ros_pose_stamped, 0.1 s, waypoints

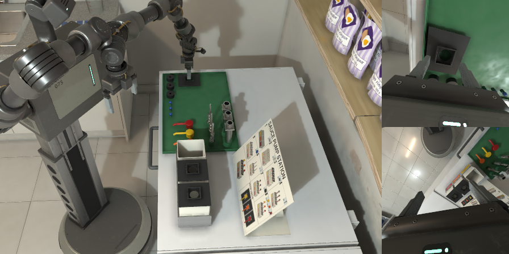R 313 48 541, 0 0 -100, 0 100 0, 110. L 79 771 70, 1 0 -100, 62 -79 1, 72. Base. Camera 1050 -587 1434, -39 55 -74, 82 58 0
right_pose: {position: {x: 0.3128, y: 0.0476, z: 0.5414}, orientation: {x: -0.001, y: 1.000, z: 0.001, w: 0.000}}
right_gripper: {position: 0.1100}
left_pose: {position: {x: 0.0793, y: 0.7709, z: 0.0700}, orientation: {x: 0.945, y: 0.327, z: 0.003, w: 0.003}}
left_gripper: {position: 0.0716}
base: {forward: 0.0000, left: 0.0000, turn_left: 0.000}

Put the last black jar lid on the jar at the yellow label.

right_pose: {position: {x: 0.3135, y: 0.0483, z: 0.5429}, orientation: {x: 0.000, y: 1.000, z: 0.000, w: 0.000}}
left_pose: {position: {x: 0.0794, y: 0.7715, z: 0.0584}, orientation: {x: 0.945, y: 0.328, z: 0.001, w: 0.004}}
